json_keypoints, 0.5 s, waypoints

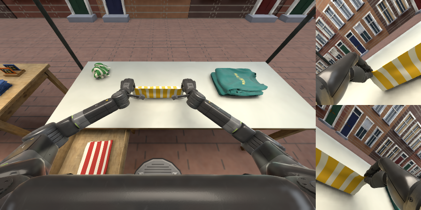R 582 -170 930, 54 0 -84, 84 0 54, 0, tips 14 40 124, 20 52 126, 4 51 125, -13 47 122, -28 49 109. L 583 167 931, 54 0 -84, -84 0 -54, 0, tips 14 -39 125, 20 -51 126, 4 -50 125, -12 -47 122, -28 -48 109. Base. Head 0 54. Camera 68 0 1445, 58 0 -81, 0 -100 0
{"right": {"points": [517.4, -170.9, 1031.3, 573.7, -170.4, 924.9, 590.5, -170.5, 935.7], "thumb": [14.3, 40.1, 124.5], "index": [20.2, 51.8, 125.9], "middle": [3.8, 50.6, 124.9], "ring": [-12.9, 46.7, 121.9], "little": [-27.7, 48.9, 109.1]}, "left": {"points": [518.2, 167.6, 1031.9, 574.5, 167.3, 925.4, 591.3, 167.3, 936.2], "thumb": [14.1, -39.3, 125.1], "index": [20.4, -50.6, 125.7], "middle": [4.5, -49.5, 125.1], "ring": [-12.4, -47.0, 121.9], "little": [-27.7, -48.5, 109.3]}, "base": [0.0, 0.0, 0.000], "head": [0.001, 0.942]}

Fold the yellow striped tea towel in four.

{"right": {"points": [477.2, -171.0, 1001.2, 533.6, -170.5, 894.8, 550.7, -170.5, 905.8], "thumb": [19.0, 72.0, 108.2], "index": [19.4, 32.1, 116.8], "middle": [4.7, 43.0, 121.1], "ring": [-12.9, 47.2, 121.6], "little": [-27.5, 49.8, 109.0]}, "left": {"points": [478.0, 167.5, 1001.8, 534.5, 167.3, 895.4, 551.3, 167.3, 906.2], "thumb": [18.6, -73.6, 108.3], "index": [19.2, -30.8, 117.0], "middle": [4.8, -42.0, 121.0], "little": [-27.7, -49.2, 109.3]}, "base": [0.3, 0.3, 0.000], "head": [-0.001, 0.941]}
